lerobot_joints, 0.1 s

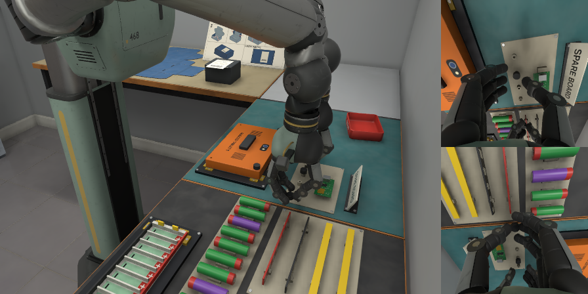R joints 110 27 -124 91 -65 18 -27, 574 -185 56, -2 0 -100, -100 0 2, 11, tips 0 -14 144, 23 5 145, 0 15 147, -23 5 145. L joints 110 -6 -128 74 -56 31 -21, 570 -36 55, -2 1 -100, 97 -23 -2, 25, tips 0 22 145, 23 -20 147, 0 -21 146, -23 -20 146. Torso joints 663. Base. Camera 669 -722 467, -36 79 -50, 91 41 -1
{"right_j1.pos": 110.0, "right_j2.pos": 26.7, "right_j3.pos": -124.3, "right_j4.pos": 91.1, "right_j5.pos": -65.0, "right_j6.pos": 18.0, "right_j7.pos": -27.2, "right_grip.pos": 9, "right_thumb_x.pos": 0.0, "right_thumb_y.pos": -13.7, "right_thumb_z.pos": 144.1, "right_index_x.pos": 23.0, "right_index_y.pos": 4.6, "right_index_z.pos": 144.9, "right_middle_x.pos": 0.0, "right_middle_y.pos": 15.1, "right_middle_z.pos": 146.9, "right_ring_x.pos": -23.0, "right_ring_y.pos": 4.6, "right_ring_z.pos": 144.8, "left_j1.pos": 110.5, "left_j2.pos": -6.3, "left_j3.pos": -127.9, "left_j4.pos": 74.4, "left_j5.pos": -56.4, "left_j6.pos": 30.8, "left_j7.pos": -20.6, "left_grip.pos": 20, "left_thumb_x.pos": 0.0, "left_thumb_y.pos": 22.2, "left_thumb_z.pos": 145.2, "left_index_x.pos": 23.0, "left_index_y.pos": -20.2, "left_index_z.pos": 146.6, "left_middle_x.pos": 0.0, "left_middle_y.pos": -20.6, "left_middle_z.pos": 146.2, "left_ring_x.pos": -23.0, "left_ring_y.pos": -20.0, "left_ring_z.pos": 146.5, "t1.pos": 662.5, "forward.pos": 0.0, "left.pos": 0.0, "turn_left.pos": 0.0}

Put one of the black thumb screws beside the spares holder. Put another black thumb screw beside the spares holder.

{"right_j1.pos": 110.1, "right_j2.pos": 26.6, "right_j3.pos": -124.3, "right_j4.pos": 91.0, "right_j5.pos": -65.1, "right_j6.pos": 18.1, "right_j7.pos": -27.2, "right_grip.pos": 0, "right_thumb_x.pos": 0.0, "right_thumb_y.pos": -8.1, "right_thumb_z.pos": 142.0, "right_index_x.pos": 23.0, "right_index_y.pos": 4.9, "right_index_z.pos": 144.7, "right_middle_x.pos": 0.0, "right_middle_y.pos": 5.5, "right_middle_z.pos": 143.1, "right_ring_x.pos": -23.0, "right_ring_y.pos": 4.9, "right_ring_z.pos": 144.7, "left_j1.pos": 115.5, "left_j2.pos": -2.3, "left_j3.pos": -129.4, "left_j4.pos": 83.8, "left_j5.pos": -52.9, "left_j6.pos": 30.4, "left_j7.pos": -43.5, "left_grip.pos": 20, "left_thumb_x.pos": 0.0, "left_thumb_y.pos": 22.0, "left_thumb_z.pos": 145.3, "left_index_x.pos": 23.0, "left_index_y.pos": -20.5, "left_index_z.pos": 146.6, "left_middle_x.pos": 0.0, "left_middle_y.pos": -20.7, "left_middle_z.pos": 146.1, "left_ring_x.pos": -23.0, "left_ring_y.pos": -19.6, "left_ring_z.pos": 146.6, "t1.pos": 661.5, "forward.pos": 0.1, "left.pos": -0.1, "turn_left.pos": 0.0}
